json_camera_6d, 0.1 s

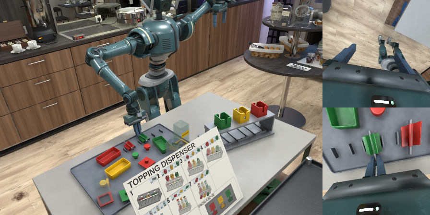R -120 139 1368, 16 91 37, -77 36 -53, 6. L 386 -562 1718, 6 86 50, -64 42 -64, 110. Base. Camera 831, -6 -86 -50
{"right": {"position": [-0.120, 0.139, 1.368], "rotation": [0.622, 0.200, -0.757, -0.766, 0.357, -0.535], "gripper": 0.006}, "left": {"position": [0.386, -0.562, 1.718], "rotation": [0.765, 0.284, -0.578, -0.642, 0.418, -0.643], "gripper": 0.110}, "base": [0.000, 0.000, 0.000]}

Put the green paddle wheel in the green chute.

{"right": {"position": [-0.120, 0.134, 1.365], "rotation": [0.622, 0.200, -0.757, -0.766, 0.356, -0.535], "gripper": 0.000}, "left": {"position": [0.386, -0.563, 1.718], "rotation": [0.765, 0.284, -0.578, -0.642, 0.418, -0.643], "gripper": 0.110}, "base": [0.000, 0.000, 0.000]}
